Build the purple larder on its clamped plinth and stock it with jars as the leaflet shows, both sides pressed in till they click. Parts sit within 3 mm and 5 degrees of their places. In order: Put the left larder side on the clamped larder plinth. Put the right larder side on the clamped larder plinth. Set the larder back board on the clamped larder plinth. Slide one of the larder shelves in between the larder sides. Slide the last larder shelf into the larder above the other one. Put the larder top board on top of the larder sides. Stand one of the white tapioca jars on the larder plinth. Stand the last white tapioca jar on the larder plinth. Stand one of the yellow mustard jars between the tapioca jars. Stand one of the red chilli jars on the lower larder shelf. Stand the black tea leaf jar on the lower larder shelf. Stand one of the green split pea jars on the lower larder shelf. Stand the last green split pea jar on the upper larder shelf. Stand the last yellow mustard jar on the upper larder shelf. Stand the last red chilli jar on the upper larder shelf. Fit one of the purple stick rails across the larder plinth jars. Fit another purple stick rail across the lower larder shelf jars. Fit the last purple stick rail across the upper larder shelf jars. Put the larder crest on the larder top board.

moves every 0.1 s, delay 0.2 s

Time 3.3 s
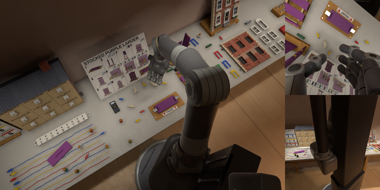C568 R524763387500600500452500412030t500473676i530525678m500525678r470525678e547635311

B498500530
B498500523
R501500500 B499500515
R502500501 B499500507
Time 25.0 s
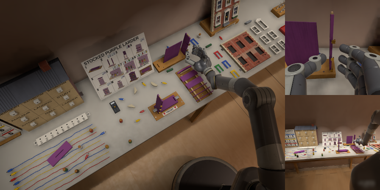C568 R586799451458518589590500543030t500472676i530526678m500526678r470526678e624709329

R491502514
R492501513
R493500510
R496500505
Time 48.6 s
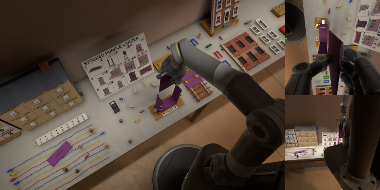C568 R539737371498599514449487585000t500488675i530508678m500508677r470508678e585630283

R500500500499500500500
hold
R499500500
R499502500
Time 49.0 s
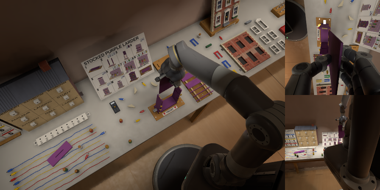C568 R539738370499599514449487585000t500488675i530508678m500508677r470508678e584630281

R499504500
R500505500
R500505499
R500505499
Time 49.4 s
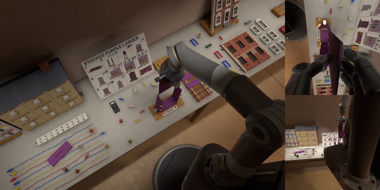C568 R538739370499599514449487585000t500488675i530508678m500508677r470508678e584630282

R499505500
R499505500
R499504499
R499504499
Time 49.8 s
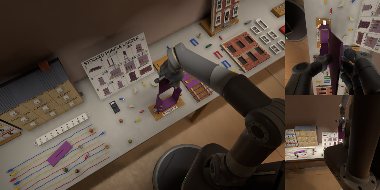C568 R538742370499599514449488585000t500488675i530508678m500508677r470508678e584630283

R500504500
R501504500499500501500
R501504501499500502500
R502505501499500502500
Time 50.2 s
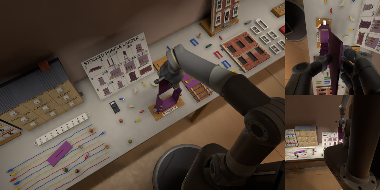C568 R538743370499599514449488585000t500488675i530508678m500508677r470508678e584631284

R503505501499500502500
R502504502499500502500
R502504502499500502500
R503505501499500502500
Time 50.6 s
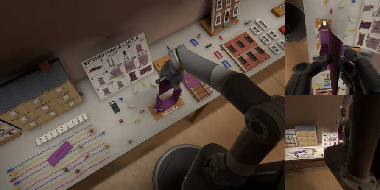C568 R539745370496599513449487585000t500488675i530508678m500508677r470508678e585631285

R503504501499500502500
R502502501
hold
hold
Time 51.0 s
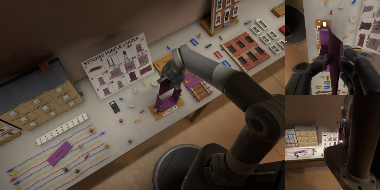C568 R540747371494599511449487585000t500488675i530508678m500508677r470508678e586631287

hold
R500506500
R500512500
R500515500
R500517500m500489495r500482491
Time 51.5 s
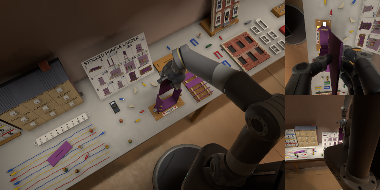C568 R540749371494599511449487585000t500488675i530508678m500508677r470508678e586632288

R499520499
R499523500
R500526500e502506518
R501527500
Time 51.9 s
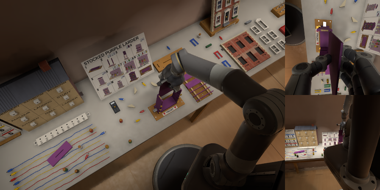C568 R540757371494599511449487585000t500488675i530508678m500508677r470508678e585633294

R501529500
R499529499
R499529500
R500528500
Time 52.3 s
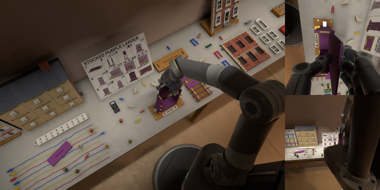C568 R540768371494599511449488585000t500488675i530508678m500508677r470508678e586636300

R501527500
R500525499
R500519499
R500512500
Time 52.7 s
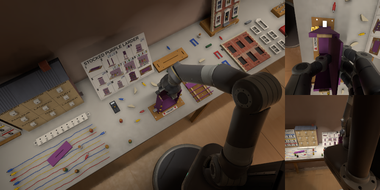C568 R540783371494599511449488585000t500488675i530508678m500508677r470508678e583641310

R500509500
R500507500
R500504500
hold
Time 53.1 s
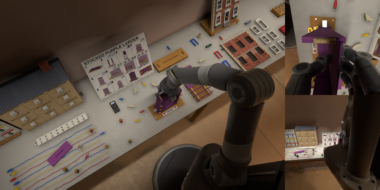C568 R540788371494599511449487585000t500488675i530508678m500508677r470508678e582643313

hold
Rt500514493i500492496m500495498r500491496
Rt500501500i500499500m500499500r500499500
Rt500498500i500501500m500501500r500501500
Rt500497500i500503500m500503500r500503500
Rt500497500i500504500m500504500r500504500
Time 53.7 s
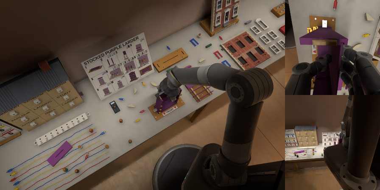C568 R540789371494599511449487585000t500487675i530509678m500509677r470508678e582643313

Rt500492500i500510500m500509500r500511500
Rt500489500i500512500m500511500r500512500
Rt500492500
Rt500496500i500505500
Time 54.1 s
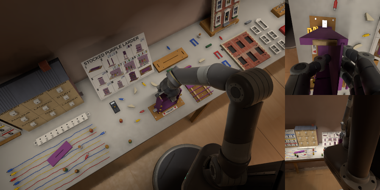C568 R540789371494599511449487585007t500483676i530513678m500513678r470513678e582643313

hold
R500497500m500501501
R500491500
R500483500
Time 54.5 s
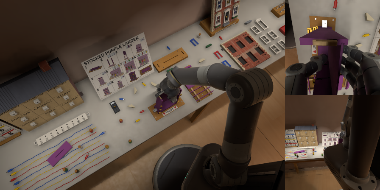C568 R540789371494599511449487585023t500475676i530522678m500522677r470522678e582643313

R499476500
R500470500
R500467500
R500468500
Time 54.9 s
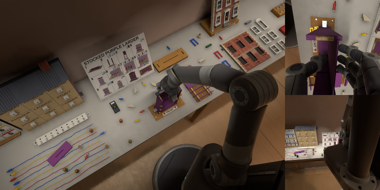C568 R540782371494599512449487585024t500475676i530522678m500522678r470523678e583640309

R500471500e506492483
R500476500e505494487
R500483500e502496491
R500490500
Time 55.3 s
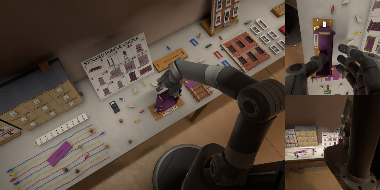C568 R540768371494599512449487585024t500475676i530522678m500522678r470523678e586636299

R500496500
hold
hold
hold
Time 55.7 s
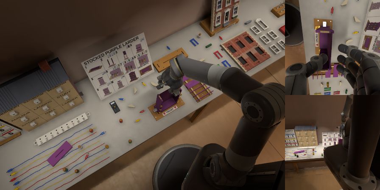C568 R540763371494599512449487585024t500475676i530522678m500522678r470523678e586634296

Rt500496502i500506502m500504501r500505501
Rt500480506i500522505m500520505r500525506
Rt500456506i500558503m500544505r500566499
Rt500440500i500581488m500557500r500580489
Ri500572480m500550495r500570479
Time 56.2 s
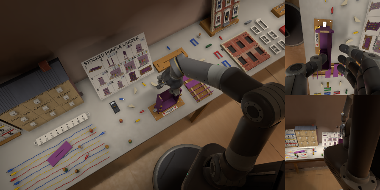C568 R540763371494599511449487585033t500471678i530529680m500527680r470529680e586634296

Ri500543481r500544478
Rt500482494r500522485
Ri500514489r500511491
Rt500494497r500505495
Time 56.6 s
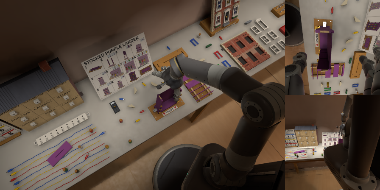C568 R540763371494599511449487585147t500416679i530611668m500586680r470613667e586634296

R501501501500502500500t500503499m500496500
R502502502500506502500r500503497
R504504504500511504500t500505500
R507507507500516506500t500504499m500497499
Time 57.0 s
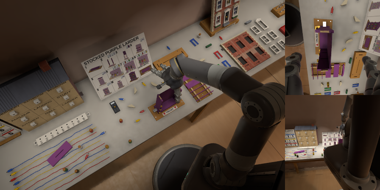C568 R540763371494599511450487586152t500409676i530624658m500589679r470620661e586634296

R508509508500520508500t500504499m500497499
R510509509500522509500t500503500m500497500
R509509508500522508500t500506502i500498502m500490503r500503497
R508509508500520507500t500500501i500501500m500499500r500504496
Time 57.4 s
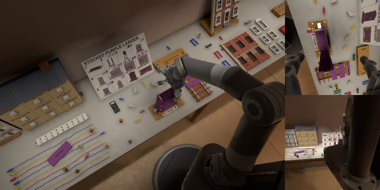C568 R543766374488598513473484595145t500415676i530624657m500583678r470621661e587635297

R507507507501517506500t500506502i500497502m500489502r500502498
R506504505501512505500t500512503i500493506m500480503r500499501
R503502502501506503500t500498499i500500499m500503499r500505496
R501501501500502501500t500495498i500503497m500510497r500505496
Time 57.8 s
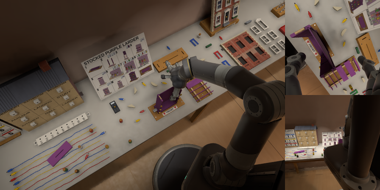C568 R546770377482597518505483598137t500418677i530625657m500578680r470620661e589635299

Ri500509492
R499500500500500500500i500509492m500507498r500503497
Ri500508493
Ri500505496
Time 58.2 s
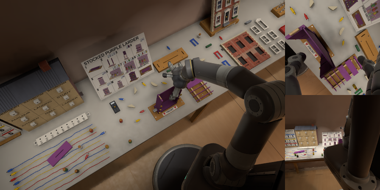C568 R547770378481596519512483598139t500417677i530619662m500579679r470623659e589635299

Ri500501499
R501499500
B492500501
B478500501
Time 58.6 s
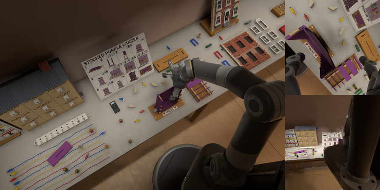C568 R547770378481596519512483598143t500416676i530625657m500582678r470624657e589635299

B463500500
B452500499
B447500499
B446500500
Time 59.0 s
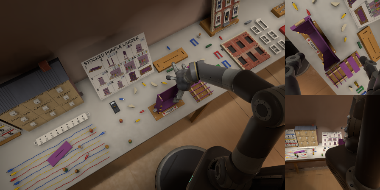C568 R554770373481596519511483598143t500416676i530625657m500582678r470624657e597635294

B450500500
B460500500
B473500500
B488500500
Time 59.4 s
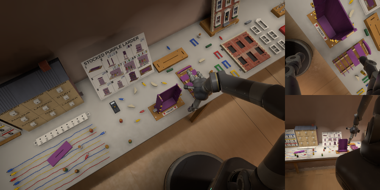C568 R574770360481596519512482598143t500416676i530625657m500582678r470624657e616635281

hold
hold
R503504504500503501500 B500500500
R507509509500507503500
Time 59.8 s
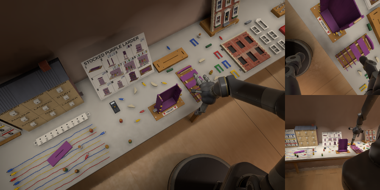C568 R580770356481596520512482598143t500416676i530625657m500582678r470624657e622635277

R510517518500512504500
R512523525500517505500
R513527528500520506500
R515529531500522507500
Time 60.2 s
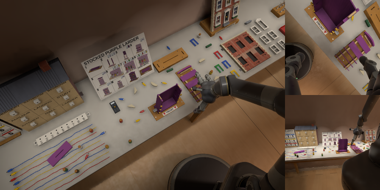C568 R583776362479595522526484595143t500416676i530625657m500582678r470624657e624639285

R516530532500522507500
R516530532500522507500
R516529532500522507500
R516529532501522506500
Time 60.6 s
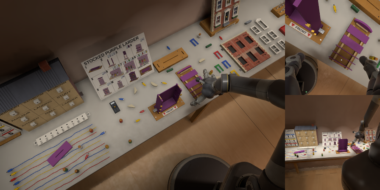C568 R590789376478593528557489582143t500416676i530625657m500582678r470624657e626649299

R514527530501521506500
R512523526501518505500
R510517519501513504500
R506511512501509503500
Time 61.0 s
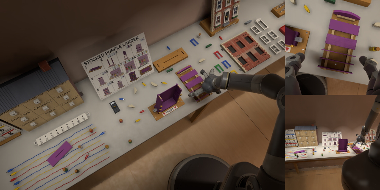C568 R596801389479592534581496559143t500416676i530625657m500582678r470624657e628659310

R503505506
hold
hold
hold
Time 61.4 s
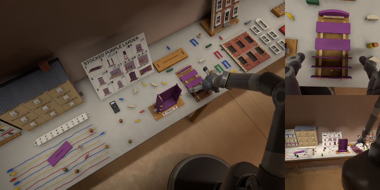C568 R599805394480591537587499550143t500416676i530625657m500582678r470624657e629662313

hold
R499505503
R497511506
R495517510
R494521511
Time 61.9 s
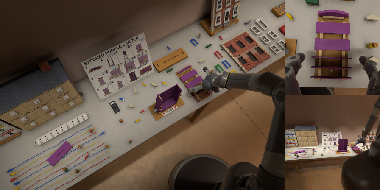C568 R598807395480591537587499550143t500416676i530625657m500582678r470624657e628664315

R494520510
R495517507
R497513505500500500500
R498511503
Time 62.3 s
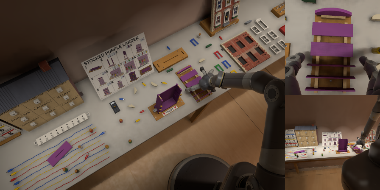C568 R596815399480591537587499550143t500416676i530625657m500582678r470624657e627671319

hold
R500502500
hold
hold
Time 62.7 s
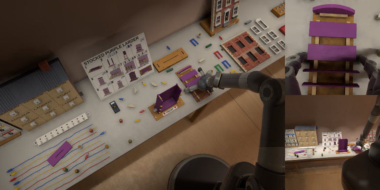C568 R595819401480591537586499550143t500416676i530625657m500582678r470624657e626675322

Rt500505500m500496500
Rt500513500m500488500
Rm500488500
Rt500509500m500490500
Rt500500501m500499500
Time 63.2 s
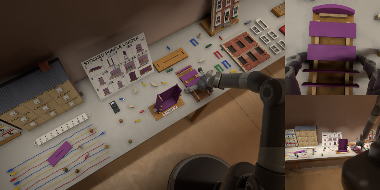C568 R595819401480591537587499550134t500420676i530625657m500577678r470624657e626675322

Ri500498502m500490502r500498502
Rt500505502i500494505m500482502r500493506
Rt500512503i500493506m500477502
Ri500492506m500481501r500492506
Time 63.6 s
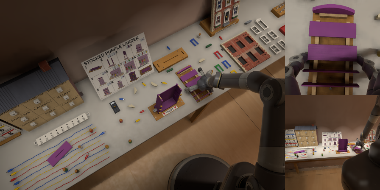C568 R595819401480591537587499550124t500423676i530624658m500570678r470624658e626675322

Rt500518502i500492506m500478500r500492506
Ri500492506r500492506
Ri500492505r500492505
R500499500t500515501i500492505m500477500r500492505
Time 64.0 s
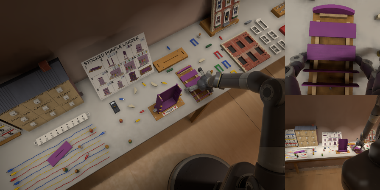C568 R595819401480591537586499550121t500424677i530615665m500568679r470614665e626675322

R500492499i500492505r500492505
R500485499i500492505m500476501r500492505
R501483498t500515502i500492505r500492505
R501485498
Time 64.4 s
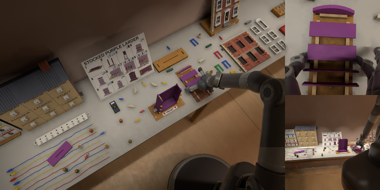C568 R595818401480591537586499550121t500425676i530606670m500569678r470606671e626674321

R501492499
R500497500
hold
hold
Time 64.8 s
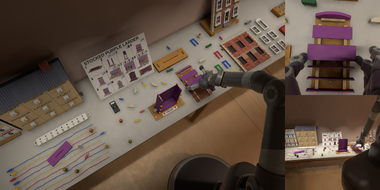C568 R596812400480591537587499550121t500425676i530599675m500569678r470599675e626669318

R499496491
R497490481
R495483468
R493478456500501500500
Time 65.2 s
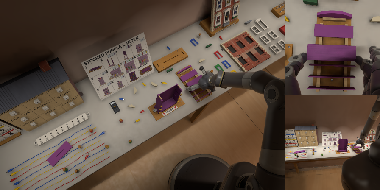C568 R595810396480591537587499550121t500424676i530598675m500569678r470598676e626666316

R491475450
R490475447
R487478449499501500500
R482483454
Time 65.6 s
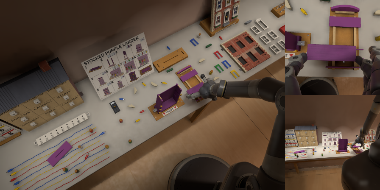C568 R592801378480590538587499549121t500424676i530598675m500569678r470598676e625655307

R474491460
R468498466499500499500
R461506473499501499500
R456511479
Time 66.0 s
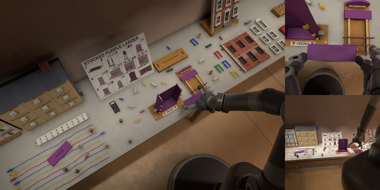C568 R580795357481591538588498548121t500424676i530598675m500569678r470598676e616644292

R454516485500501500500
R455518489500501500500
R464515491
R476509494
